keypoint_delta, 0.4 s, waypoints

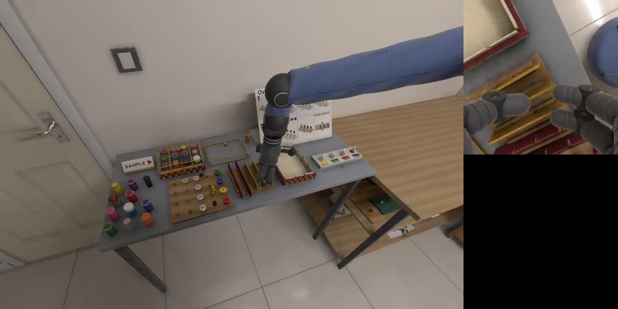R 134 586 496, 0 100 1, -27 1 -96, 23, tips 0 -23 159, 15 22 161, -15 22 160. Base. Head 4 43. Camera 659, 0 69 73, 100 0 0

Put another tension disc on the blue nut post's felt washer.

R365499440495501503499500493t500500500i500500500m500501500 B500500500 E500500
